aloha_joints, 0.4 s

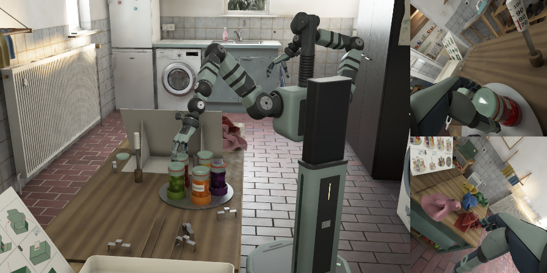R joints 154 40 81 118 58 -36 -39, 353 -58 333, 0 -1 -100, 63 78 -1, 81, tips 13 -10 103, 18 89 104, 3 90 105, -11 90 102. L joints 152 29 -112 121 -23 -3 36, -40 631 141, 2 2 -100, 60 -80 0, 72, tips 12 4 105, 20 -82 105, 5 -81 105, -9 -34 51. Torso joints 635. Base. Camera -1467 1177 720, 86 -39 -31, -41 -91 0
[2.646, 0.512, -1.954, 2.110, -0.401, -0.047, 0.622, 0.90, 0.012, 0.004, 0.105, 0.020, -0.082, 0.105, 0.005, -0.081, 0.105, -0.009, -0.034, 0.051, 2.696, 0.697, 1.413, 2.059, 1.004, -0.635, -0.689, 1.00, 0.013, -0.010, 0.103, 0.018, 0.089, 0.104, 0.003, 0.090, 0.105, -0.011, 0.090, 0.102, 0.635, 0.000, 0.000, 0.000]

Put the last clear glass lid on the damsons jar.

[2.649, 0.492, -1.970, 2.105, -0.407, -0.073, 0.616, 0.90, 0.012, 0.004, 0.105, 0.020, -0.081, 0.105, 0.005, -0.081, 0.105, -0.008, -0.034, 0.054, 2.696, 0.698, 1.413, 2.060, 1.004, -0.635, -0.689, 1.00, 0.013, -0.010, 0.103, 0.018, 0.089, 0.104, 0.003, 0.090, 0.105, -0.011, 0.090, 0.102, 0.635, 0.000, 0.000, 0.000]
